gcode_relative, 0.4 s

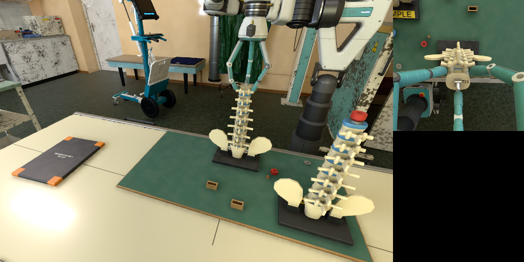R 505 -357 1045, 4 0 -100, -48 -88 -2, 45, tips 0 -29 199, 25 14 199, -25 14 199. Base. Camera 1148 -297 1253, -80 -30 -52, -34 94 -1

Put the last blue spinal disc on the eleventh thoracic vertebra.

G91 G1 X35.5 Y37.3 Z20.5 A0.6 B0.3 C-16.0 S41.0
M100 (thumb) 0.0 1.3 0.1
M100 (index) -3.4 -1.3 -0.5
M100 (middle) 2.5 -1.5 -0.5
